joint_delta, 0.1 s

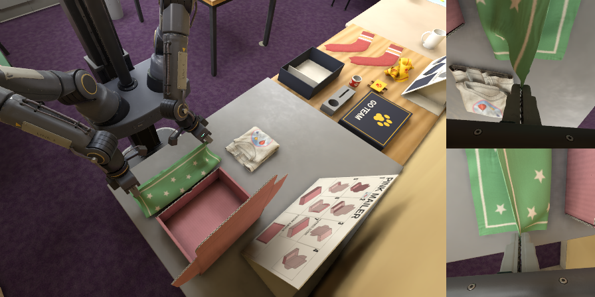R joints 41 32 44 116 -65 45 -46, 448 -256 88, 22 0 -98, 98 0 22, 2. L joints -37 48 -6 103 -50 56 -23, 449 69 87, 22 41 -89, -98 9 -20, 1. Torso joints 505. Base. Camera 867 -265 832, -39 39 -83, 68 73 2

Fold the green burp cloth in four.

R507487474551431434561498 L471506481546457456565499 B500500500
